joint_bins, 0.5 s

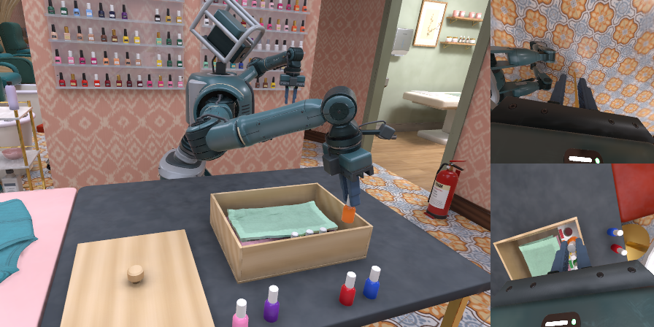R joints 92 94 -69 77 -86 97 -32, 368 -628 152, 30 8 -95, 28 -96 1, 15. L joints 125 65 -94 121 -63 105 -31, 335 264 195, 0 0 -100, 100 0 0, 23. Torso joints 255. Base. Camera 130 -1252 457, 1 93 -36, 100 1 6

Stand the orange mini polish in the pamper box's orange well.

130 148 94 151 141 99 120 23 127 129 128 129 127 127 128 54 130 128 128 128
